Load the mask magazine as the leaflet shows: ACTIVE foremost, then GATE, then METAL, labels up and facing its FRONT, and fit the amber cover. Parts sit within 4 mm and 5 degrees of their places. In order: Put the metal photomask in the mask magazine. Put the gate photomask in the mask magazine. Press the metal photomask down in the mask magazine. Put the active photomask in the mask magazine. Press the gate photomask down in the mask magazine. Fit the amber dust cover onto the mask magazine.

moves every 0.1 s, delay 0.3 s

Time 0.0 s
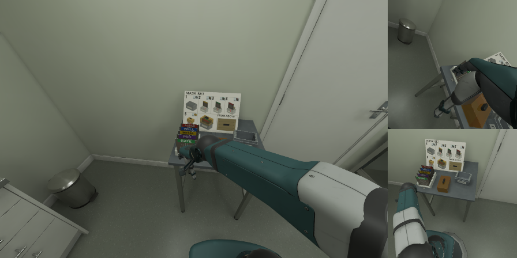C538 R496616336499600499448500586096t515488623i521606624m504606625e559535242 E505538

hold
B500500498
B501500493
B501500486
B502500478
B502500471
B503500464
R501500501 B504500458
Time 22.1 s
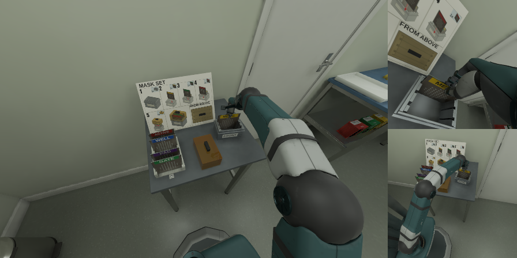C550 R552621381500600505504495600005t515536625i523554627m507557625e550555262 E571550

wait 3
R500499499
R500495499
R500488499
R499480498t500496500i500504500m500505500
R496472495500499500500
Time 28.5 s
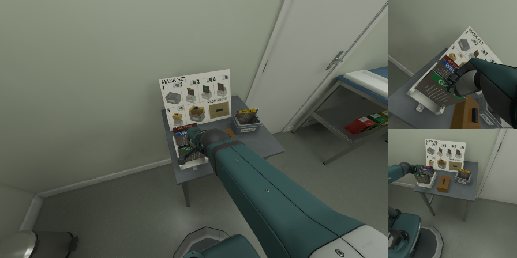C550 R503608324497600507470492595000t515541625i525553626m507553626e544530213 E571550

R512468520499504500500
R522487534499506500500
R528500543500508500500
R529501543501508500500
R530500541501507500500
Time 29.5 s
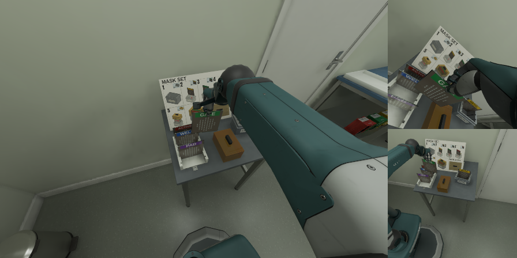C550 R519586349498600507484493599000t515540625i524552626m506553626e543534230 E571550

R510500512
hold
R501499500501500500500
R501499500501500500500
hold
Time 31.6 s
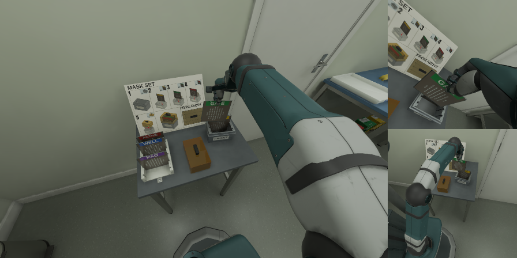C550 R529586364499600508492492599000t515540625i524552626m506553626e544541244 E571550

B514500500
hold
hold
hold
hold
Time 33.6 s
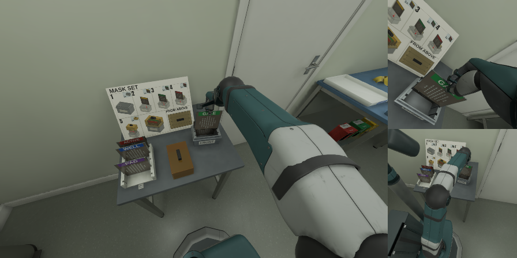C550 R521600363498600508487492599000t515540625i524552626m506553626e542540243 E571550

R498505499
R499505499
R502504500t501515495
R503504501
R502505500
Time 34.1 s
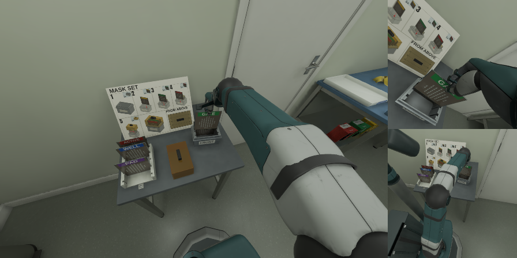C550 R520601363498600508487492599000t515540625i524552626m506553626e542541243 E571550

R501505499
R500506499
R500506500
R499505500
hold
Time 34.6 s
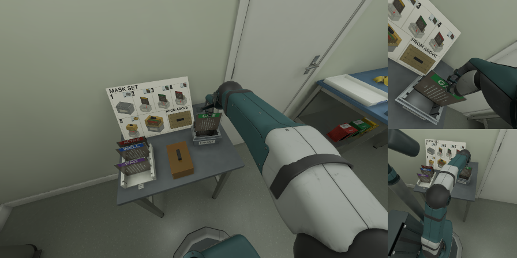C550 R521604363498600508487492599000t514540625i524552626m506553626e542541244 E571550

hold
hold
R500506500
R499513500499501501500
R498517500
R498517500
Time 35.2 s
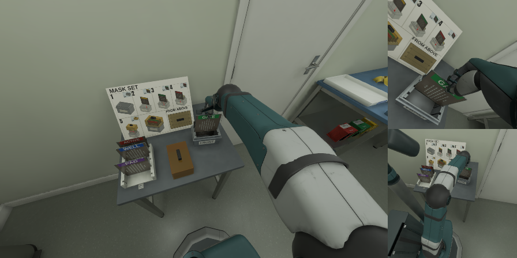C550 R521606363498600508487492599000t514540625i524552626m506553626e542541244 E571550

R498518499
R498519499
R498519499
R498517499
R499512499
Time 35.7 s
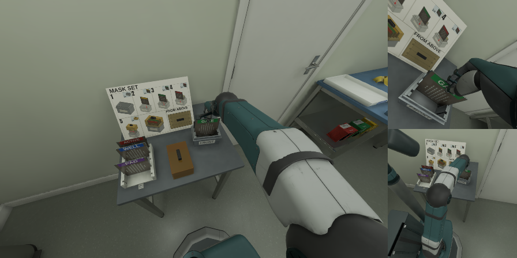C550 R520615363497600507488492599000t514540625i524552626m506553626e541542246 E571550

R499508499500500500500
hold
R499501500
hold
hold
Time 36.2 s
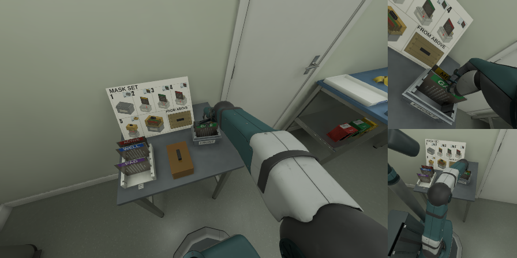C550 R520621362497600507488492599000t514540625i524552626m506552626e541543248 E571550

Rt501508497i499496498m500497498
R500501500t500501500i500500501m500499500
Rt500498500i500502500m500502500
Rt500496500i500504500m500505500
Rt500496500i501507501m500505500
Ri500504500
Rt500498500m500505501
Rm500506501
hold
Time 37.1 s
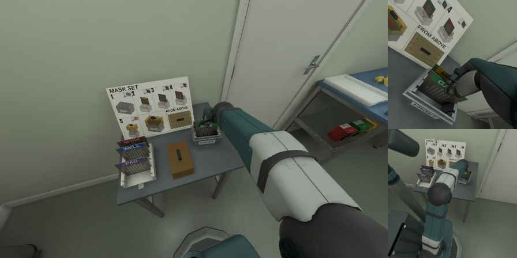C550 R520622362497600508488492599005t514536625i525558626m506554625e541543248 E571550

Rm500506502
Rm499506502
hold
R500500500m499506502
Rm500506502
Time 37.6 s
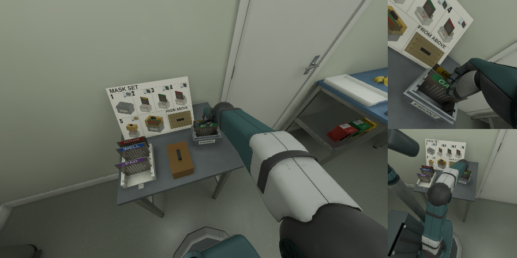C550 R519621362497600508488492599008t514534625i524558626m506556625e541543248 E571550

R500497500m500506502
R500490501
R499480501t500497500i500504500m501510501
R496473500500499500500m501506500
R484475499500497500500m501500499
R467485498500493499500i500501500m500496499
R454496498500491499500t501500499m500496499
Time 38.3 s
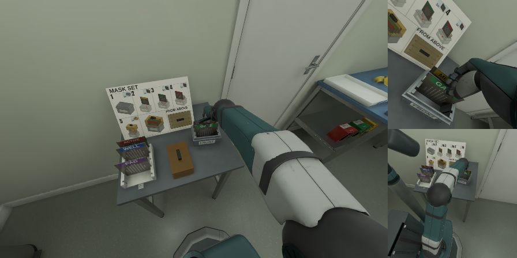C550 R519617362497600507488492599012t514534625i524558626m505563627e541542246 E571550

R449501497500490499500
R455501497500491499500
R465501498500493499500
R478501499501496500500
R489501499
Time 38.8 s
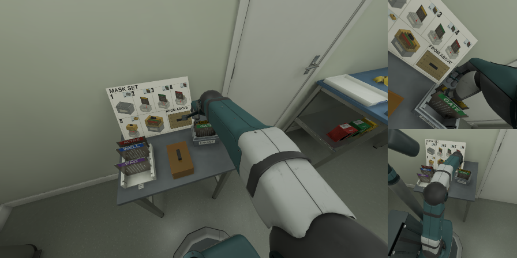C550 R503611361498600507476492597015t515532624i524562626m506562625e536543246 E571550

hold
R499499499500500500500
hold
hold
B497500500
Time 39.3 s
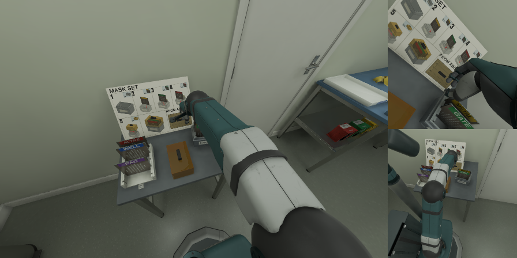C550 R493611361498600507470492595015t515532624i524562626m506562625e533544248 E571550

B488500500
B476500500
B463500499
B451500499
B442500499
B436500499
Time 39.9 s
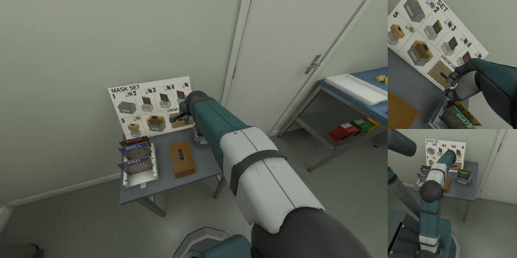C550 R493611360498600507470492595015t515532624i524562626m506562625e530544247 E571550

B433500499
R500500500 B433500499
B436500499
B441500499
B449500499
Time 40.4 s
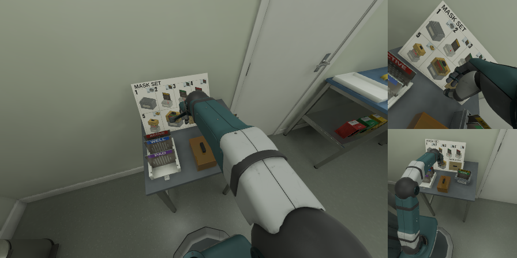C550 R493611361498600507470492595015t515532624i524562626m506562625e533544248 E571550

B460500499
B473500499
B486500500
hold
hold
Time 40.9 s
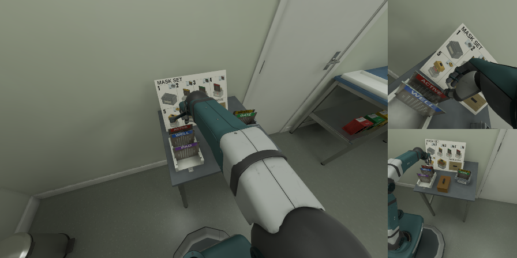C550 R493611361498600507469492595015t515532624i524562626m506562625e533544248 E571550

R497507498 B500500500
R494515496500499500500
R494519496
R497518498
R499515499
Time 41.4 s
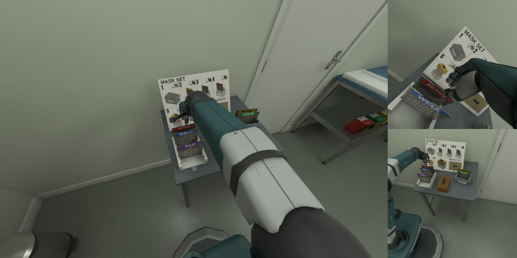C550 R492612360498600507469492595015t515532624i524562626m506562625e532545248 E571550

R499512500t500504500i500493499m500495500
R500507500
R500504500m500495500
Rt500504500i499495500m500495500
Rm500495500
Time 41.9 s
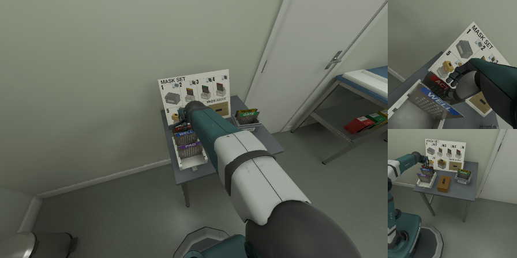C550 R491621359498600507468492595013t515532624i524560626m506561625e532546249 E571550

Rt500504500i500496500m500495500
Rt500504500m500496500
R500498499t500504499i500498499m500498499
R500491499t501509497i498496498m500497497
R500482500t501513495i498494497m500495496
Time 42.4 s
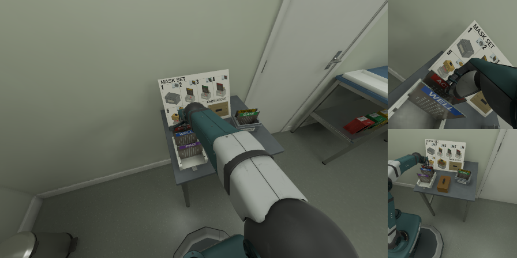C550 R491622360497600507469492595000t515537624i524553626m506553626e532546249 E571550

R500468500
R500457500i499493498m499494498
R500449500i498493498m499494497
R501446500
R504446500500501500500t501512496
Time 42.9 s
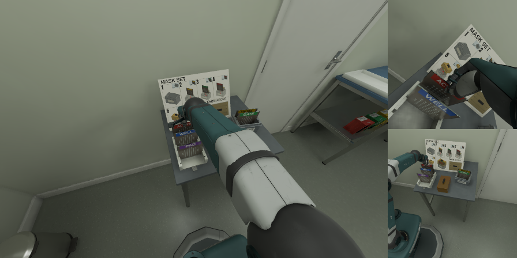C550 R491612359497600507469492595000t515539624i524552625m507552625e532544247 E571550

R510451499500502500500
R527469498500504500500
R543488497500507500500
R552499497500509500500
R553499497500509500500
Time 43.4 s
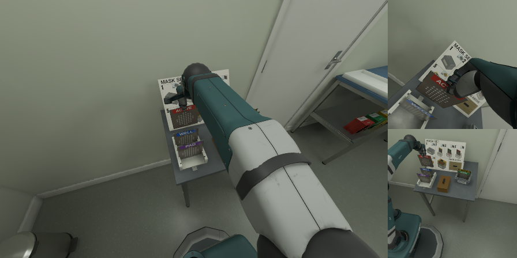C550 R494587359497600508470492595000t515539624i523551625m507552625e535542244 E571550

R554500497500509500500
R553500497500509500500
R544499497500507500500
R533499498499505499500
R518500499499503499500
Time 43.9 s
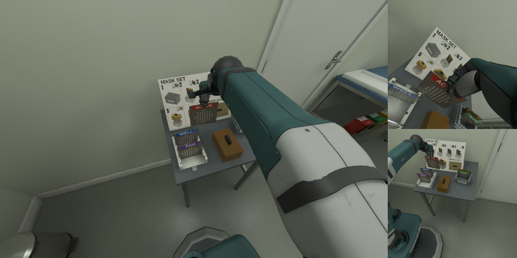C550 R519586358498600508485492599000t515539624i523551625m507552625e543538238 E571550

R508500500
hold
hold
hold
B507500500
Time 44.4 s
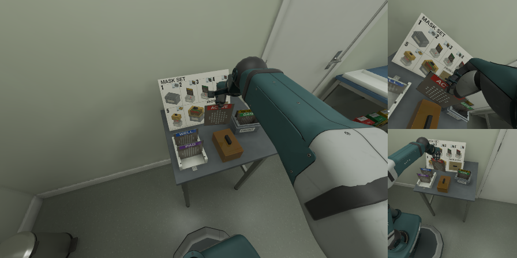C550 R530586358499600507492493599000t515539624i523551625m507552625e545537237 E571550

B519500500
B533500500
B545500499
B554500499
Rt502513495m499495498 B561500499
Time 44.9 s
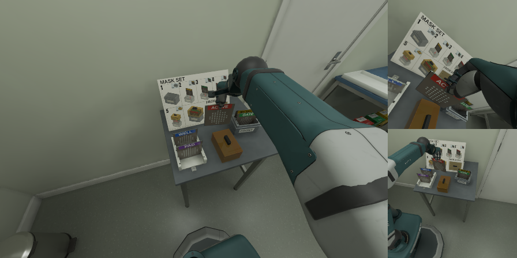C550 R531585358499600508492492599000t515539624i523551625m507552625e546537237 E571550

B566500499
B567500499
B565500499
B558500499
B550500499
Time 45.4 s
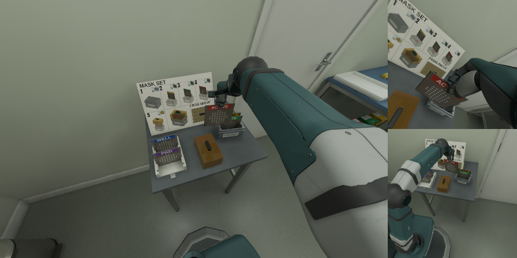C550 R531586358499600507492493599000t515539624i523551625m506552625e545537237 E571550

B538500499
B526500499
B512500500
hold
hold
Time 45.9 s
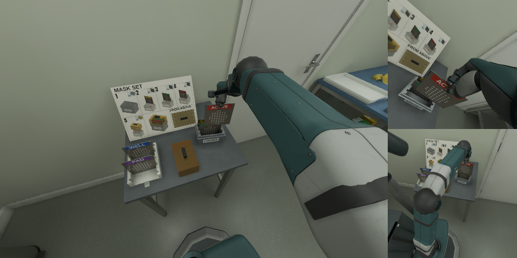C550 R530586358499600507492493599000t515539624i523551625m506552625e545537237 E571550

hold
hold
hold
hold
R490500500500498500500
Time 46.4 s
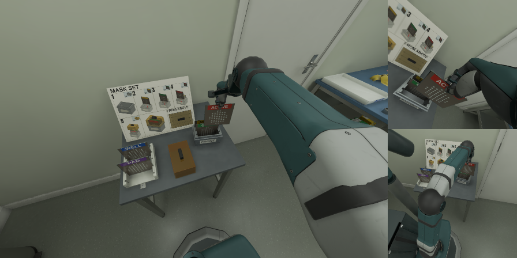C550 R530586358499600507492493599000t515539624i523551625m506552625e545537237 E571550

R481501500501496500500
R476508500501495499500
R479517499501496499500
R486525499500497500500
R494527499
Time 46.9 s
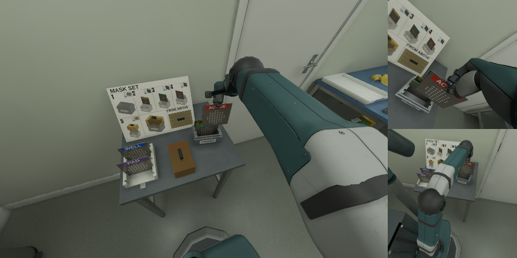C550 R527586358499600508489492599000t515539624i523551625m506552625e544537237 E571550

R499525499
R500520499
R500511500
R500503500
hold
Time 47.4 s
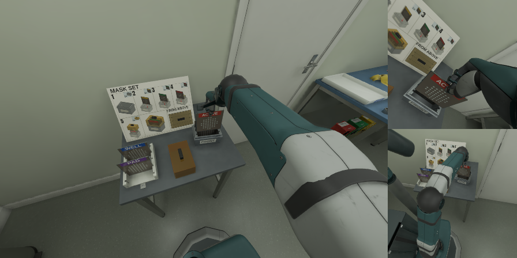C550 R521598357499600508485492598000t515539624i523551625m506552625e542538238 E571550

hold
hold
R500501502
R501503503
R501505503
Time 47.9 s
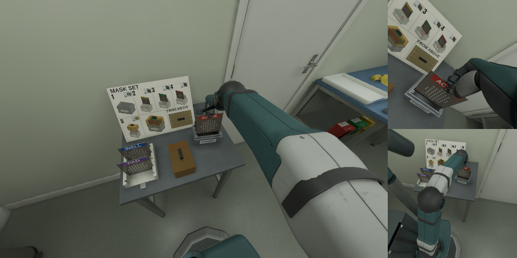C550 R521600357499600508485492598000t515539624i523551625m506552625e542538239 E571550

R501505501
R499503499
R498501499
R499501499
R500503500
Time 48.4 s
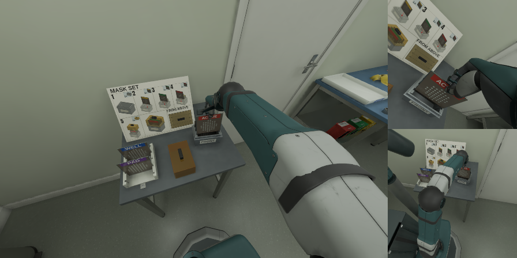C550 R521602359499600508485492599000t515539624i523551625m506552625e542539240 E571550

R501506500
R500507500
R500505499
hold
hold
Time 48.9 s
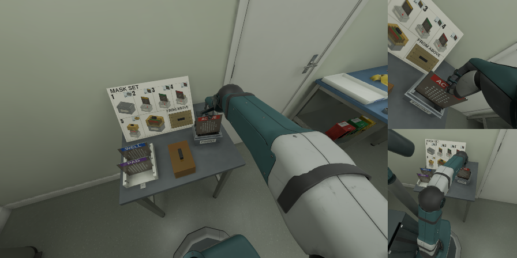C550 R521604358499600508485492598000t515539624i523551625m506552625e542539240 E571550

hold
R501506500
R501513499501500500500
R502518499
R502518499
